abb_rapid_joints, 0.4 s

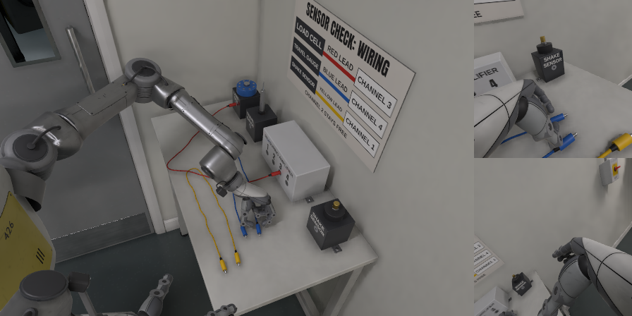R joints -39 147 69 144 -130 58 3, 470 -80 328, 45 74 -50, 84 -55 -5, 104, tips 9 -10 133, 25 112 135, 7 113 135, -11 113 131. L joints 59 75 -75 103 -119 32 -111, 617 256 17, 2 -39 -92, -100 -7 1, 10, tips 17 -32 122, 18 -70 124, 7 -47 80, -11 -43 71. Torso joints 704. Camera 525 -321 894, 4 70 -71, 100 -6 0
T_ROB_R: MoveAbsJ [-39.3,146.6,69.0,143.7,-130.0,58.2,2.7], vmax, fine, tool0;
T_ROB_R: g_MoveTo 103.7;
T_ROB_R: Set_thumb [8.8,-9.9,133.1];
T_ROB_R: Set_index [24.9,112.2,134.9];
T_ROB_R: Set_middle [6.5,112.7,135.3];
T_ROB_R: Set_ring [-11.4,113.1,131.4];
T_ROB_L: MoveAbsJ [58.7,74.9,-74.5,102.9,-118.6,31.7,-111.3], vmax, fine, tool0;
T_ROB_L: g_MoveTo 10.3;
T_ROB_L: Set_thumb [16.6,-31.7,121.7];
T_ROB_L: Set_index [18.1,-69.8,124.0];
T_ROB_L: Set_middle [7.1,-46.6,80.0];
T_ROB_L: Set_ring [-10.9,-43.2,71.2];
Set_torso [704.3];

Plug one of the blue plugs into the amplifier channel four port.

T_ROB_L: MoveAbsJ [59.1,73.1,-76.2,101.0,-120.2,30.6,-110.1], vmax, fine, tool0;
T_ROB_L: g_MoveTo 10.7;
T_ROB_L: Set_thumb [16.6,-31.8,121.8];
T_ROB_L: Set_index [18.4,-69.6,123.3];
T_ROB_L: Set_middle [7.1,-46.6,80.2];
T_ROB_L: Set_ring [-10.9,-43.1,71.2];
